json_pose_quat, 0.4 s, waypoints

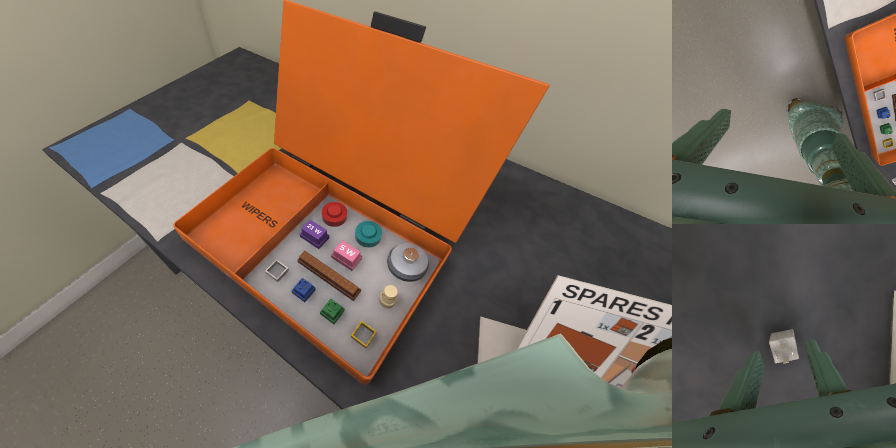R 119 -753 45, 0 0 -100, -81 58 0, 46. L 438 364 401, 0 0 -100, 0 -100 0, 110. Base. Head -17 54. Camera 118 -22 618, 56 -17 -81, -29 -96 0
{"right": {"position": [0.119, -0.753, 0.045], "rotation": [0.000, 0.458, -0.889, 0.001], "gripper": 0.046}, "left": {"position": [0.438, 0.364, 0.401], "rotation": [0.000, 1.000, 0.000, 0.000], "gripper": 0.110}, "base": [0.000, 0.000, 0.000], "head": [-0.299, 0.950]}

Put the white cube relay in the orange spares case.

{"right": {"position": [0.118, -0.753, 0.021], "rotation": [0.001, 0.458, -0.889, 0.002]}, "head": [-0.296, 0.950]}
